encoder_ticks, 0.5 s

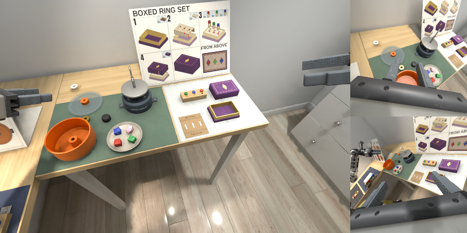R joints 13 45 25 118 -76 93 -15, 388 -266 291, 38 80 -46, 80 -54 -28, 110. L joints -18 47 34 127 -107 67 -12, 416 355 194, 75 -33 -58, -39 -92 2, 40. Torso joints 469. Base. Camera 116 1 484, 62 1 -78, 1 -100 0
2198,2555,2334,3395,1181,3109,1879,110,1845,2581,2433,3495,827,2805,1907,40,469,0,0,2048

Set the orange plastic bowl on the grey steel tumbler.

2198,2555,2334,3395,1181,3109,1879,110,1736,2394,2406,3496,568,2678,1940,40,470,0,0,2048
